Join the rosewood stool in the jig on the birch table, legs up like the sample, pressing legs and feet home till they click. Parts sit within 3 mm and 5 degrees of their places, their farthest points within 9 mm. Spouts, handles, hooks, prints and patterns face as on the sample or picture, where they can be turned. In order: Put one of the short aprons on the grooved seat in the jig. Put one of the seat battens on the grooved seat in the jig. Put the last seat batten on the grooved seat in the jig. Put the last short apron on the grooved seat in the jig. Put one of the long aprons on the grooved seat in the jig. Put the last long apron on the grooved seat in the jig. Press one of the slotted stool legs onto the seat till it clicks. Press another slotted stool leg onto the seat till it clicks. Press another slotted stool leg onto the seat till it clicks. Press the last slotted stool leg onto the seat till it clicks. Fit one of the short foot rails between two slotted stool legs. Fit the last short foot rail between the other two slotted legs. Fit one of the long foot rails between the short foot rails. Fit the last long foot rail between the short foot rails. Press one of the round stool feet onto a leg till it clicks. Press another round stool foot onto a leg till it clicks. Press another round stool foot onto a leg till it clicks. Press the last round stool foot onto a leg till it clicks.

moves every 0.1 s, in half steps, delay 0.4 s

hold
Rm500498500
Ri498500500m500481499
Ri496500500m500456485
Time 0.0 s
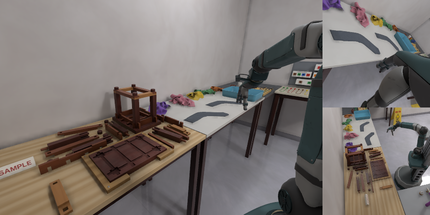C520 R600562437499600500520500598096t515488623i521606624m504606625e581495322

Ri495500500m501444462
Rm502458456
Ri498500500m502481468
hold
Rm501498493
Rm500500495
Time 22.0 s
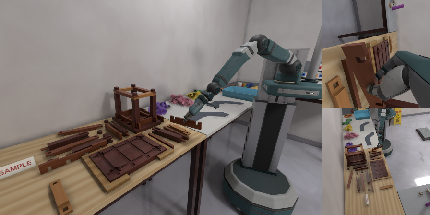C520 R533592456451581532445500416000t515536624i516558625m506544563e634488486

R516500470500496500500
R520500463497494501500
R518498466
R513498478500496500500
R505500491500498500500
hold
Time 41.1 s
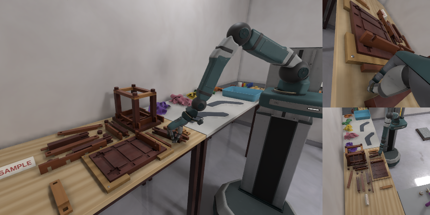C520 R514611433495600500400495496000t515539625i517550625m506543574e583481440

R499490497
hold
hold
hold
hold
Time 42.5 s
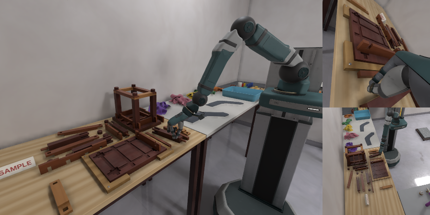C520 R514605431495600500400495495000t515539625i517550625m506543574e587475439

R495524481
R499518495
R496508502
R495502509500502500500
R494500513
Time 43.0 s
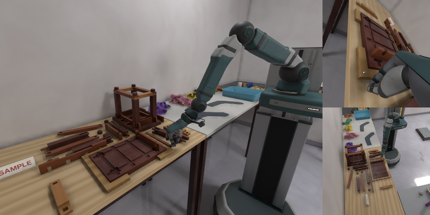C520 R512611421495600500401495488000t514539625i518550625m506543573e584481434

R495500516500504500500
R495500516
R495500516500504500500
R495500516
R495500516500504500500
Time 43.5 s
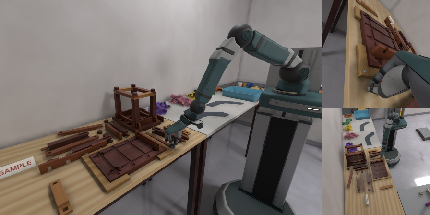C520 R511613423495600500401495489000t514539624i518550625m506543573e582483434

R495500516
hold
R496500502
R494500494
R490500489500498500500
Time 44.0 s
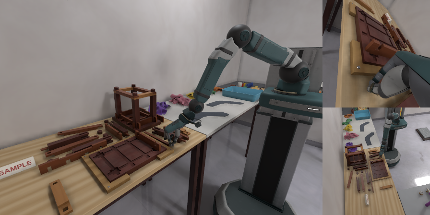C520 R510613427495600499400495492000t514539624i518550625m506543573e582484436

R490500489
R490500497
R491500504
R489500510500502500500
R493500512
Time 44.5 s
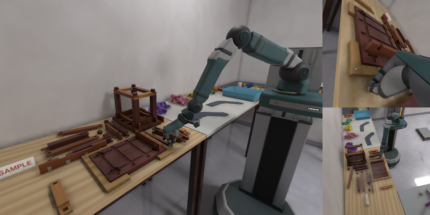C520 R508613426495600500400495492000t514539624i518550625m506543573e582484436

R497500512500502500500
R503500514500502500500
R508500519500504500500i500502500
R511500521500504500500
R513498522500504500500
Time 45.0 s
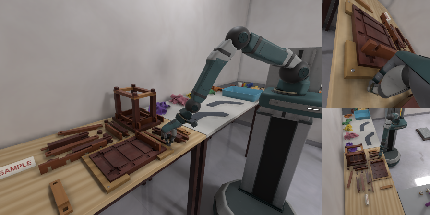C520 R506613428495600500400495493000t514539624i518550625m506543573e581485437

R509498520500504500500
R507500516
R504498509
R502490501
R499482497
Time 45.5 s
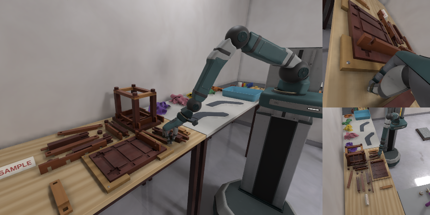C520 R508613433495600500400495496000t514539624i518550625m506543573e582484439

R499474497
R497470501
R493472503
R493480503
hold
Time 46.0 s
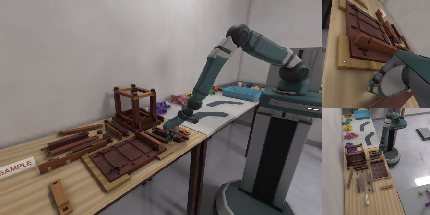C520 R509610434495600500400495496000t514539624i518550625m506543573e583482440

hold
hold
hold
hold
hold
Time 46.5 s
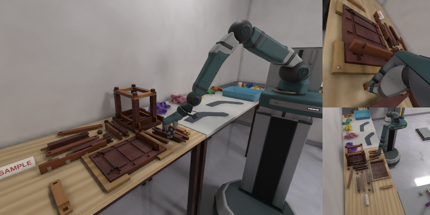C520 R508605434495600500400495496000t514539624i518550625m506543573e585478440

R489490498503494502500t500502498i500503500
R479480497510488503500t500498499i500507501
R473474495511484504500t500490500i499515502m500500501
R473478495511486504500t500486500i499519501m500500502
R483486497i497518501
R494494499502496501500t500494500
Ri499502498
Rt501501500
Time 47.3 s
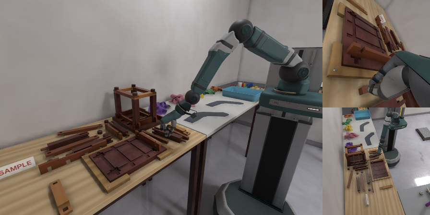C520 R504602434493600505401493489000t514536624i518553626m506543573e585478440

R500500500500500500500i500498499 B499500500
B491500500
Rt500501500 B476500500
R503498502 B459500500
B450500500
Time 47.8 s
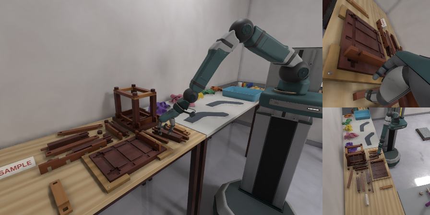C520 R502600434491599508401493485015t515525624i516568626m506543575e585478440

B449500500
B456500500
Rt500501501 B470500500
B487500500
Rt500501500
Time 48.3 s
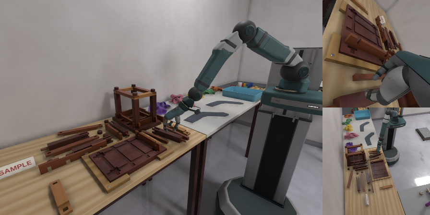C520 R512600444491599508401493485014t515527624i515568626m506543575e595478450

hold
hold
hold
hold
hold
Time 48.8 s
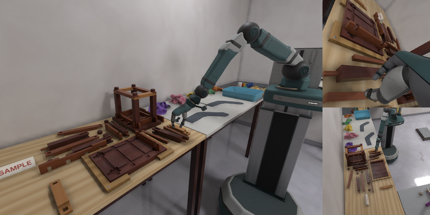C520 R521600454491599508401493485013t515527625i515568626m506543575e604478460

hold
hold
R494500499502498501500
R485500498506494501500
R473500495510486503500
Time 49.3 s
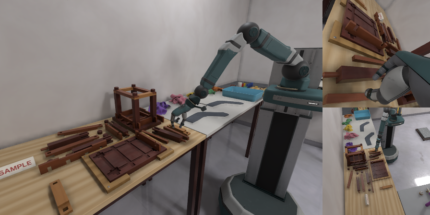C520 R520600453491599508401493485013t515528624i515568626m506543575e604478460

R465500493516480505500
R457500490519476507500
R454500491523474509500
R453500493524472510500
R456500492525472508500
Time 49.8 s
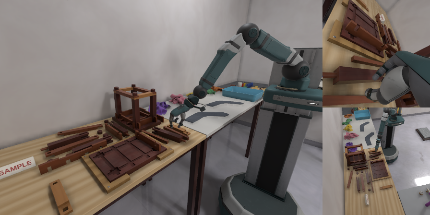C520 R517600453490599511402492480013t515528624i515568626m506543575e603479459

R456500492525472508500
R457502490526472511500
R454504491526472511500
R452508490524474510500
R453514493523478509500
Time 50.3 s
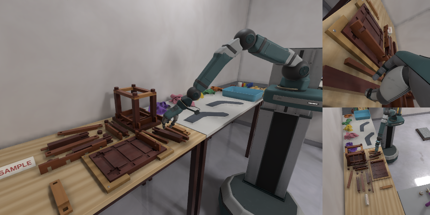C520 R505600452479594527410492456013t515528624i515568626m506543575e599486458

R457518493519480507500
R473522495511488504500
R488522497
R496514500
hold
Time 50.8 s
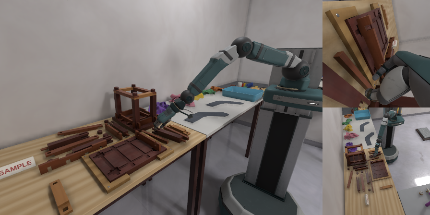C520 R493601450464584540424498436013t515528624i515568626m506543575e596495456

hold
hold
R499502497t500504500i500496500
R499508495
R497518493500498500500i500495500
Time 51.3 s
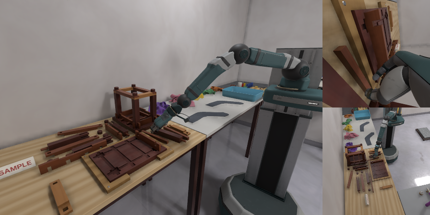C520 R489605450460581543427500432013t515528624i515568626m506543575e594502455

R497524493t500503500
R499522497i500497499m500500499
R498512499i500499500m499500500
R500506500t500502499i501496499m500500499
Rt500499500i500502500m500500501
R503500502t500504499i500497499m500500499
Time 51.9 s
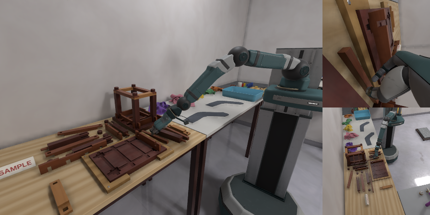C520 R488609449460581543427500431006t515532624i515563626m506543575e593505455

R506500506t501508498i501493498m500500497
R506500509500500500500t501512496i502489496
R506500509t500507498i501493498m500500497
R506500506500500500500t500502500i500497499m500500497
R502498504t500499500i500499500m500500497
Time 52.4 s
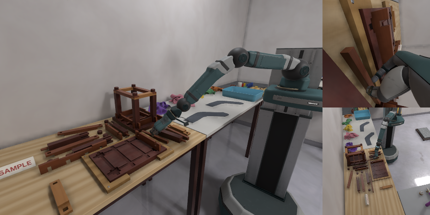C520 R488610449460581543427500431002t516535624i516560625m506543574e593506455

R501494503t500497501i500501501m500500497
R499490502m500500497
R500490500t499494502i499506502m500500503
hold
Ri499503501
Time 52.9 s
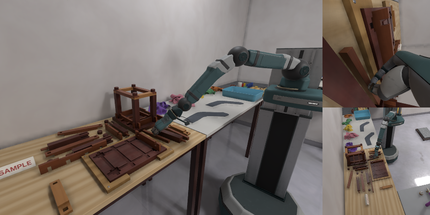C520 R490610450460581543427500432000t516540622i517555623m506544569e593505455

Rm500500502
R500498500t500493501i499506500m500500502
R498488499498502499500m500500502
R497478498497502498500t500495500m500500502
R497480498i500502500
hold
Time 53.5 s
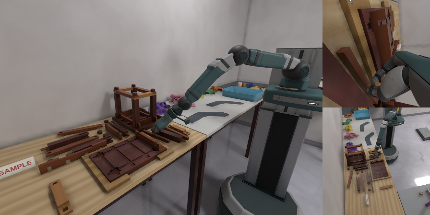C520 R490608450460581543427500432002t515534624i516560626m506544571e594503455

hold
hold
R499506502
R499514502
R499524502
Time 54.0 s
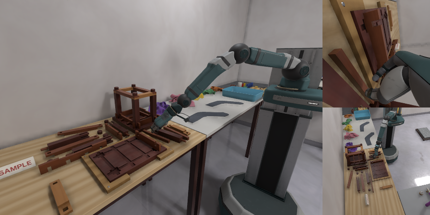C520 R489605450461582542426500432011t515528624i515566626m506544574e594501455

R500530500
R502528501
R500520500500500500500
Rt501499500
hold
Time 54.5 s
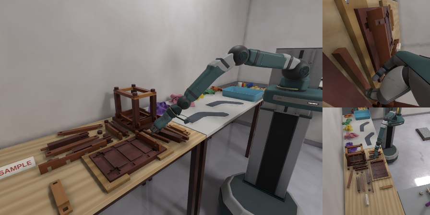C520 R489609450461582543426500432011t515528624i515566626m506544574e594503455

hold
Rt500504500i500495500
hold
Rt500504500i500494500
Rt500504500
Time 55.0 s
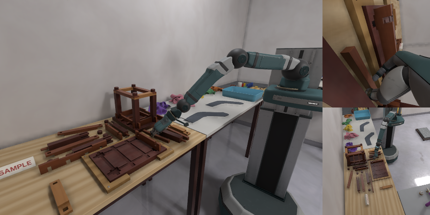C520 R489612450461582543426500432011t515528624i515566626m506544574e593507455

Rt500502500i500496499
Rt501507498i502492497m500500498
Rt501512496i502487495m500500497
Rm500500497
R500500500t501513496i502488496m500500497
Rm500500497
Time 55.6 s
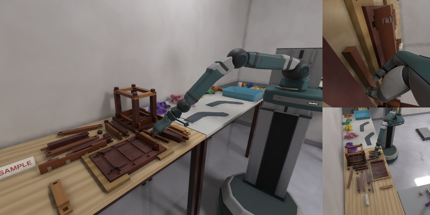C520 R489612450461582543426500432005t515532625i515560626m506544574e593507455

Rm500500497
Rm500500497
hold
R500496500m500500497
R500488500
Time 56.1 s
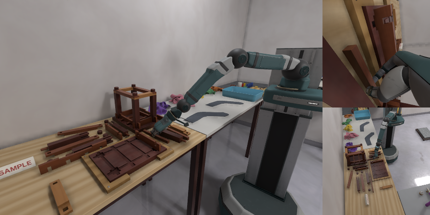C520 R489612450461582543426500432003t515533624i516559625m507544569e593507455

R502474501m500500497
R502458504
R507442511500502500500
R512432519498504499500m500501498
R513430524
R515440525500504500500
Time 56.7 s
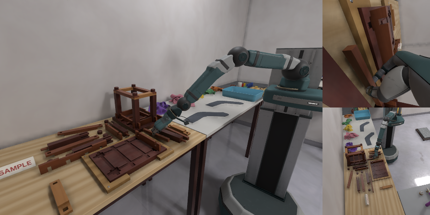C520 R489609450461582543426500432003t516533624i516559625m507544565e593505455

R513454522
R508470514
R504484509501502498500
hold
hold
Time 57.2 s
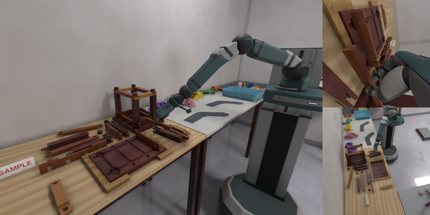C520 R492593455462582543424500435004t516533624i516559625m507545562e597490458

R500500500500500500500
hold
B503500501
B511500503
B524500506
B537500510
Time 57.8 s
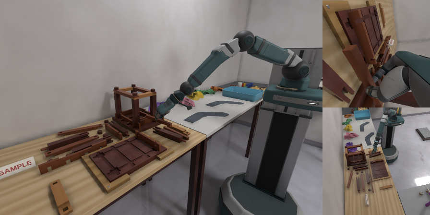C520 R493590457463582544424500435004t516533624i516559625m507545562e599487459

B547501514
B556501517
B562501517
B567501517
B568501518
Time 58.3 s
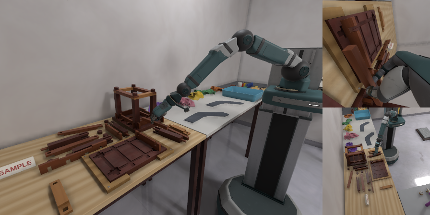C520 R486590445462582543425500434004t516533624i516559625m507545562e593487451

B567501518
B563501517
B556501516
B547501513
B537500510
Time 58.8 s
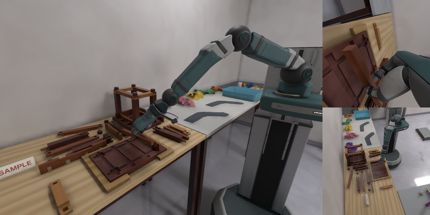C520 R467590407459582541430500429004t516533624i516559625m507545562e574487421

B525500506
B512500503
hold
hold
hold
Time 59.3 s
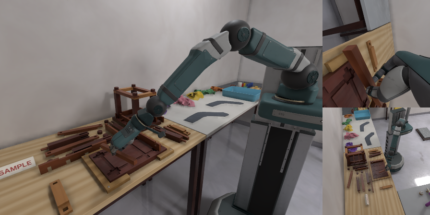C520 R453590377458582539433500426004t516533624i516559625m507545562e559487394

hold
hold
Rt502512496
hold
hold
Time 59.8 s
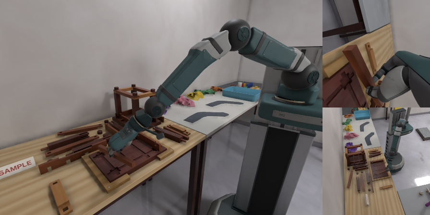C520 R453590375457582538433500425004t516533624i516559625m507545562e558487392

R503502507
R507504516500502500500
R511508532500504500500
R514512546500506500500
R521518562500508500500
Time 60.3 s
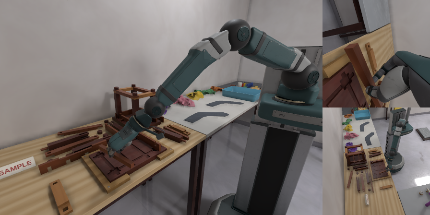C520 R453590375457582538433500425004t516533624i516559625m507545562e557487391

R526522577502510501500
R530524586502512501500
R528526589502514501500
R527526586502514501500
R528528582502512501500
